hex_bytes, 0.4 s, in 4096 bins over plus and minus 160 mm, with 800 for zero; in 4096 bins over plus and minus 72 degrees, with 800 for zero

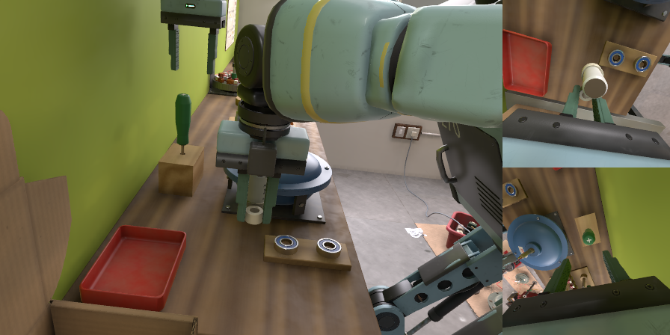R -101 137 750, 1 100 0, -99 1 13, 60. L 30 273 450, 0 100 1, 100 0 -2, 24. Base. Camera 387, 4 42 91, 100 -9 0

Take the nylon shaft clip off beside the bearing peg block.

8E187B8F780080080074F67E7B3A94800800800FFF800800800
